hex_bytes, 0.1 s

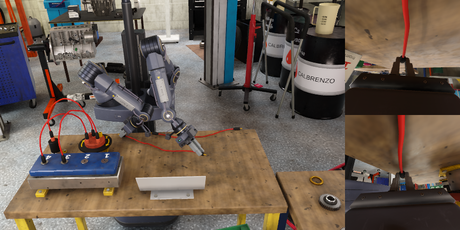R -302 842 1318, -63 71 30, -43 0 -90, 13. L 89 821 1107, 62 71 -33, 48 0 88, 13. Base. Camera 865, -2 49 87, 100 5 0

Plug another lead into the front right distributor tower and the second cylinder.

78D8247A77F0868811FF28147A97697FB8647C4FF8800800800
